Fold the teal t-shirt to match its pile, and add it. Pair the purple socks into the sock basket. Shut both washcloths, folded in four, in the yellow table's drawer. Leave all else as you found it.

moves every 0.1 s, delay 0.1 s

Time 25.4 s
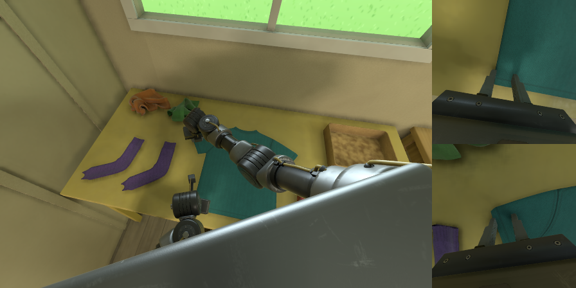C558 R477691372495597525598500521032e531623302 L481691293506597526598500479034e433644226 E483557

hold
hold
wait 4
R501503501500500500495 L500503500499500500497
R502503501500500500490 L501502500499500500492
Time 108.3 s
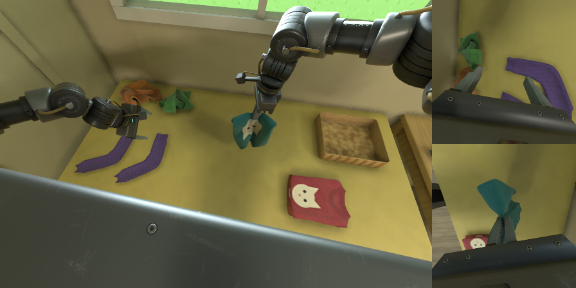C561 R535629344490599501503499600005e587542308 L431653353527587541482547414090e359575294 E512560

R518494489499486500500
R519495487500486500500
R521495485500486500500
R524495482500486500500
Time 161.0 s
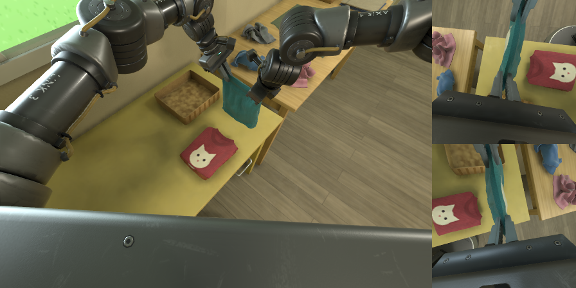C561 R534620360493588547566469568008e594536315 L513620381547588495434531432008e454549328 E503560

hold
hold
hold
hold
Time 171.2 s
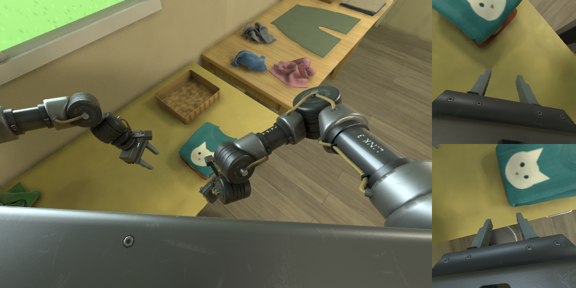C561 R493666296468589534572500569052e562587313 L438664319537593494482500402054e365577293 E503560

R527499508501501501500e539499497 L480496493500484500500
R529499509501501501500e545499495 L479495493500484499503
R530498509501501502500e550499491 L479496493500484500500
R532498510502501502500e553499487 L478496493500484500505
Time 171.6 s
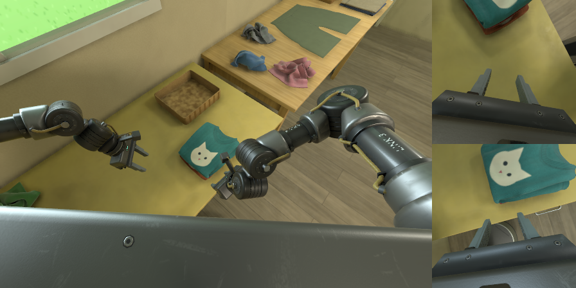C561 R504666299467587536573500568056e577586312 L430663316537593502505500400054e357575284 E503560

R534499510 L478496492500484500500
R534499511501501501503 L476496491500484500500
R535499512501502502500 L475496491500484500500
R530499511502502502500 L478497492500486500500
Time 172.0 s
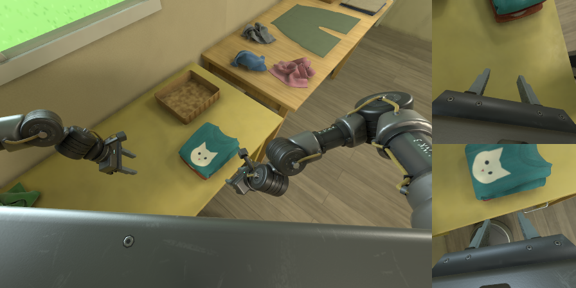C561 R517665303466586538574500567056e599585306 L421661313536593510528500404059e350571274 E503560

R526500508 L483497494500488500500
R515499505 L489498496500493500500
R507499503
hold
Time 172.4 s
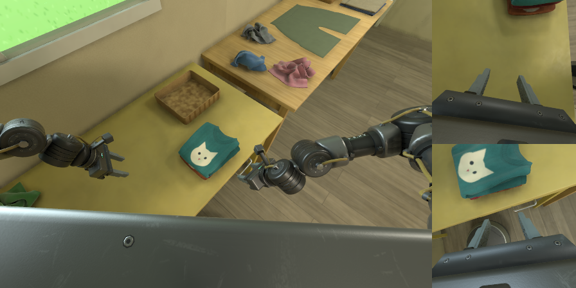C561 R528665307465585540576500565059e614586298 L413660311534593516543500410059e346567267 E503560

hold
hold
E498500
E486494
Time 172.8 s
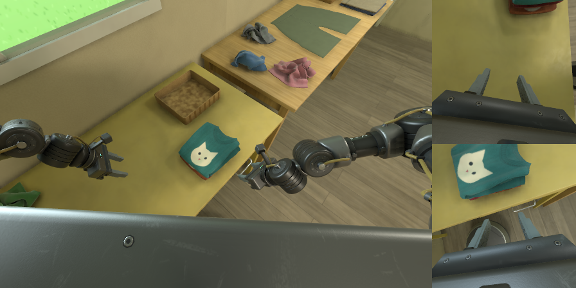C561 R528665307465585540576500565059e615585297 L413660311534593516543500410059e346567266 E503560

E462482
E431467
E399451
E371437
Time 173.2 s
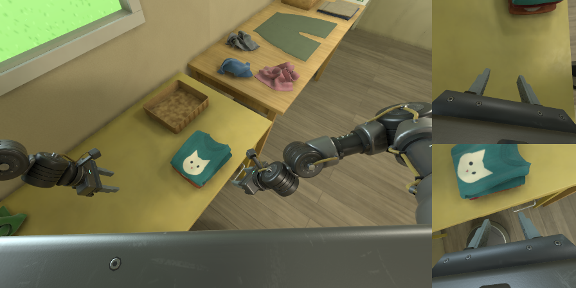C558 R518666309461585536567500574059e606587309 L404662299531593520553500415059e342568247 E496557

E349427
E336420
E331418
E337421
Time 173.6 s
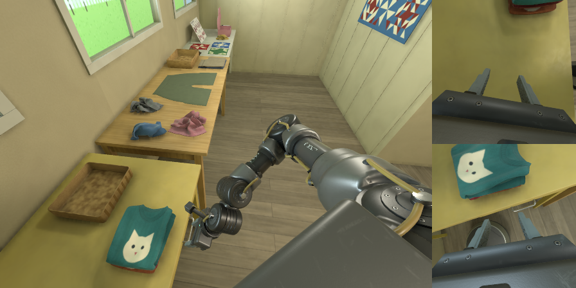C542 R470674303448585509517500599059e543594351 L379669233516593534591500458059e355576156 E463541

E352428
E374439
E403453
E437470
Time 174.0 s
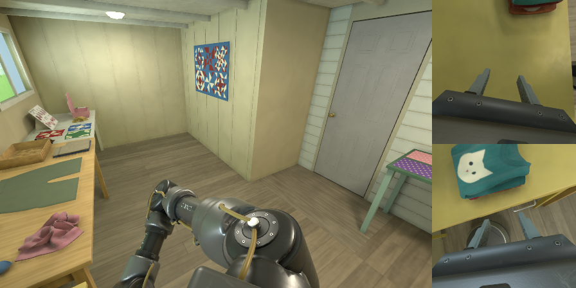C524 R426683269453585476454500589059e456603351 L396678158492593536598500521059e423585082 E427523

hold
hold
hold
hold
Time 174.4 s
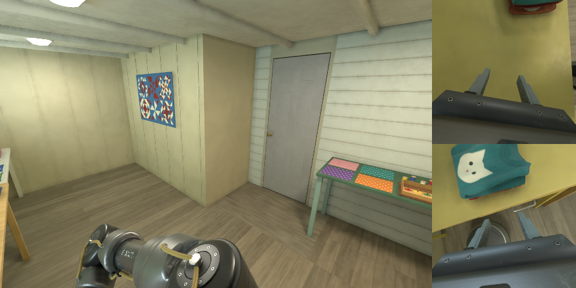C518 R418686253459585466436500577059e429606340 L411681138485593534591500541059e454588070 E414517

hold
hold
R496499507
R490498516501499499495e503487512
R483496526e505479519
